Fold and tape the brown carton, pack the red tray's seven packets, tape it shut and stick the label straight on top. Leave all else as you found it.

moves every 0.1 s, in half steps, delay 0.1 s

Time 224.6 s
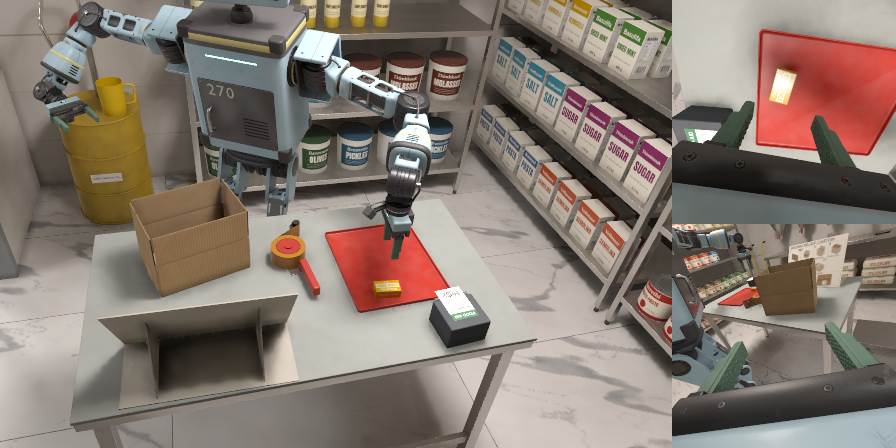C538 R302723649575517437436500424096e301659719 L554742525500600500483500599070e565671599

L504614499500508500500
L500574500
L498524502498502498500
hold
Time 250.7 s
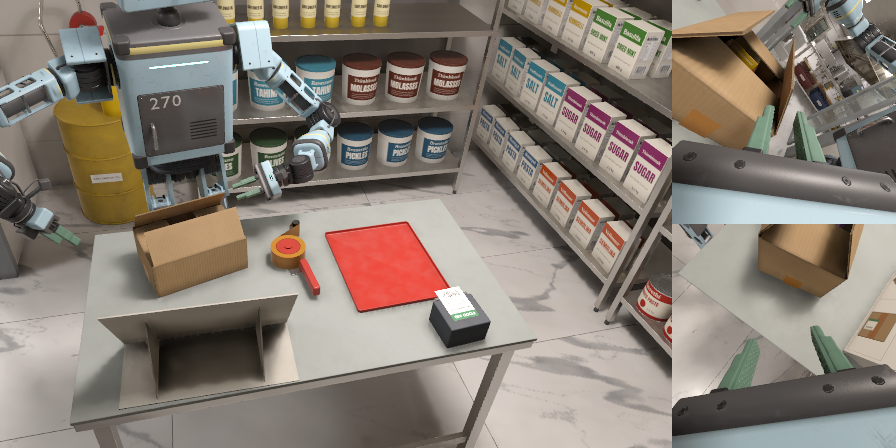C538 R336730507533591526589478461069e275673556 L437735580410521462458438567025e502718676

R399480473477490557500
R438488482487494536500
R477496494
R498500500499498504500
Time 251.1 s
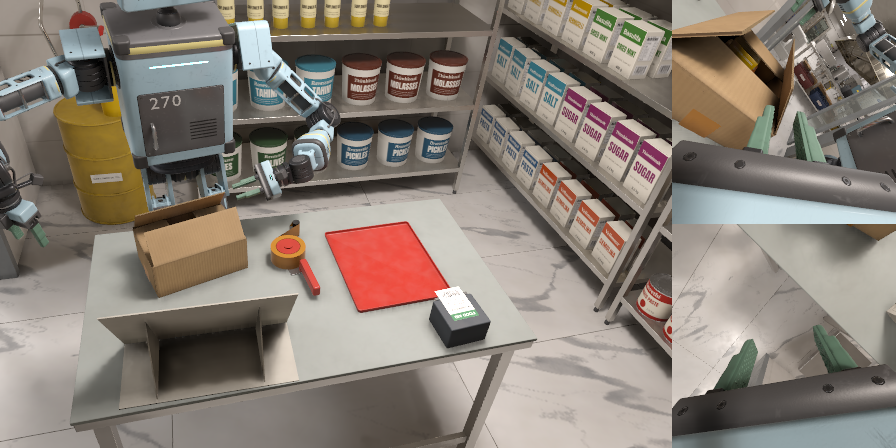C538 R322728503506598517594500466069e274670556 L437735580410521462458438566025e502718676

hold
hold
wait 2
R500502500
hold
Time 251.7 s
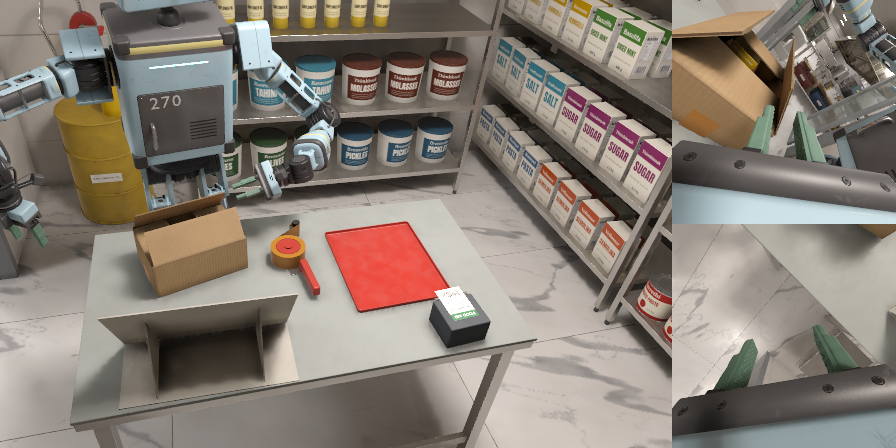C538 R322727503506598516594500467069e274670556 L437735580410521462458438567025e502718676

R500502502
hold
hold
hold
